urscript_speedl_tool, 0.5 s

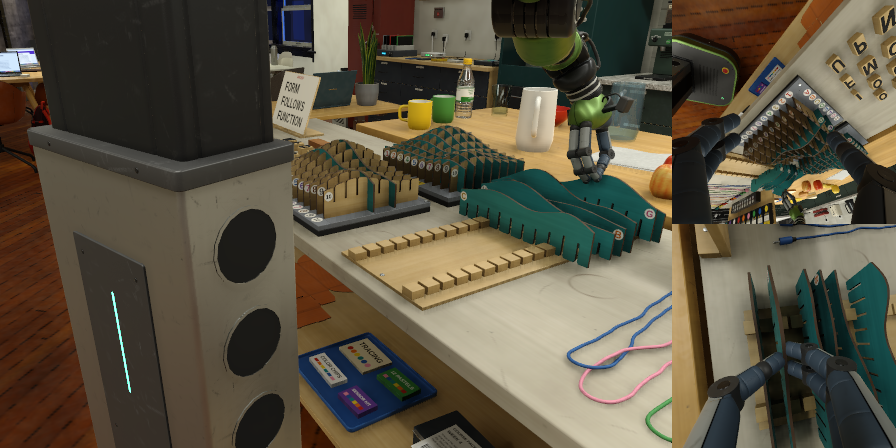R 482 276 956, 4 92 -40, -88 -16 -44, 0, tips 0 -7 144, 12 8 146, -12 8 146. L -250 171 1136, 43 90 3, 35 -20 91, 94, tips 0 56 146, 12 -55 147, -12 -55 146. Base. Camera 381, 0 36 93, 100 1 0

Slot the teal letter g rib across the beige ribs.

speedl(in_tool([0.058, 0.062, -0.172, -0.08, -0.03, 0.20]), a=5) # right
rq_move(255) # right
set_thumb([0.000, 0.000, 0.000]) # right
set_index([0.000, 0.000, 0.000]) # right
set_middle([0.000, 0.000, 0.000]) # right
speedl(in_tool([0.000, 0.000, 0.000, 0.00, 0.00, 0.00]), a=5) # left
rq_move(63) # left
set_thumb([0.000, 0.000, 0.000]) # left
set_index([0.000, 0.000, 0.000]) # left
set_middle([0.000, 0.000, 0.000]) # left
set_base([0.000, 0.000, 0.000])
